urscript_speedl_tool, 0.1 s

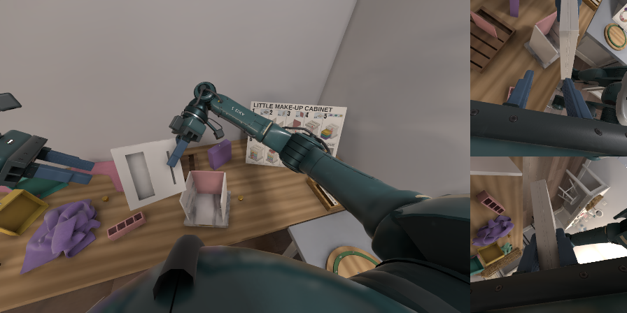R -172 299 292, -43 52 -73, 59 -46 -67, 24. L -326 260 222, 62 74 26, 55 -18 -81, 45. Base. Head -15 44. Camera 587, 0 69 72, 100 0 0

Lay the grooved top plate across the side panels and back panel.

speedl(in_tool([0.000, 0.000, 0.000, 0.00, 0.00, 0.00]), a=5) # right
rq_move(255) # right
speedl(in_tool([0.045, 0.064, 0.030, -0.42, 0.17, -0.74]), a=5) # left
rq_move(150) # left
set_base([0.000, 0.000, 0.00])
set_head([0.00, 0.00])
